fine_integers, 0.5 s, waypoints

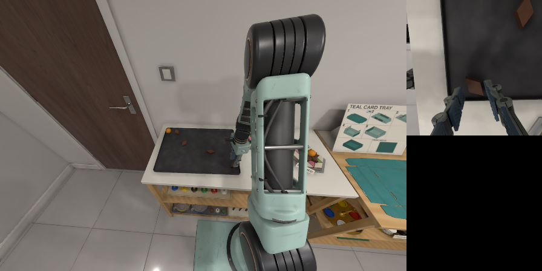R 425 -8 66, 0 -1 -100, 96 26 0, 38. Base. Camera 0 140 714, 68 4 -73, 6 -100 0
42531,-819,6605,19005,24899,-63,3811,0,0,0

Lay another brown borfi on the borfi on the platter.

42529,-874,3990,18968,24956,-70,3812,2,11,-2
